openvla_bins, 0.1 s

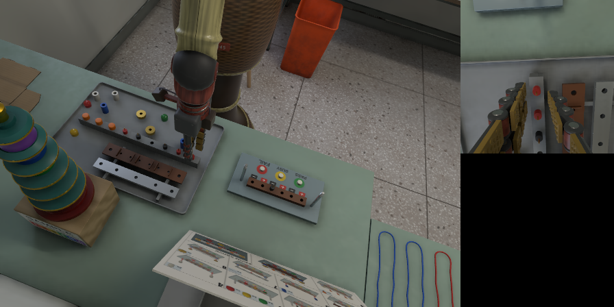R -99 -12 781, -13 52 85, -34 78 -53, 28. Base. Camera 743, 13 -52 -84

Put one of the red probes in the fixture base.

128 130 131 128 128 128 55 128 128 128
